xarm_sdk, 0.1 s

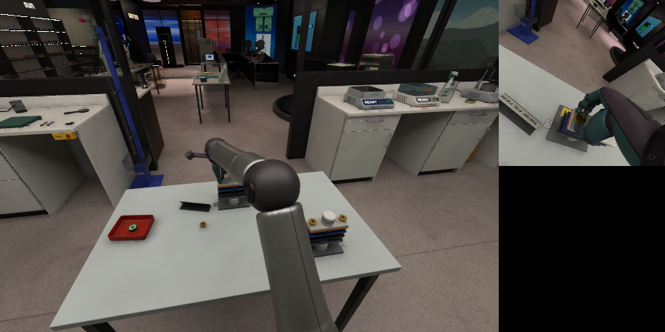R 736 74 151, -1 1 -100, 97 -24 -1, 17, tips 14 32 124, 24 64 125, 5 64 125, -9 40 62, -21 40 56. Base. Camera 28 131 672, 81 -22 -54, -26 -97 0
arm.set_servo_cartesian([735.6, 73.8, 150.9, -179.4, -0.3, 76.2])
arm.set_gripper_position(151)
arm.move_thumb(13.8, 31.9, 123.7)
arm.move_index(24.1, 64.1, 124.7)
arm.move_middle(5.5, 63.7, 124.9)
arm.move_ring(-9.4, 40.2, 61.7)
arm.move_little(-20.7, 39.9, 55.6)
base.move(0.0, 0.0, 0.0)

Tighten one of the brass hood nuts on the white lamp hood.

arm.set_servo_cartesian([737.1, 75.8, 152.0, -180.0, 0.2, 49.2])
arm.set_gripper_position(16)
arm.move_thumb(18.0, 53.7, 114.9)
arm.move_index(22.2, 52.4, 121.8)
arm.move_middle(5.2, 51.4, 120.1)
arm.move_ring(-10.4, 40.2, 58.6)
arm.move_little(-20.7, 39.9, 53.6)
base.move(0.0, -0.1, 0.0)
